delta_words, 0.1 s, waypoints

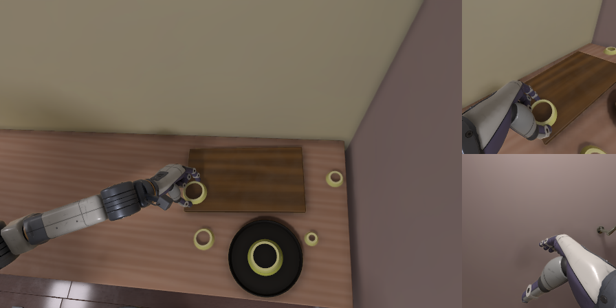R -118 375 -444, 66 8 75, 75 -8 -66, 96, tips 15 -12 123, 21 106 124, 4 106 125, -13 107 122, -28 104 102. L -194 814 268, 38 92 -11, -28 0 -96, 38, tips 15 -9 125, 15 -81 125, 6 -44 66, -10 -41 59, -21 -40 54. Camera 858, -10 91 41, 99 11 0

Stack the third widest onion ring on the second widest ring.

R away 1 L right 9 up 13 near 8 tipaway 0 close 15t500495500i500505500m500500500r500500500l500500500
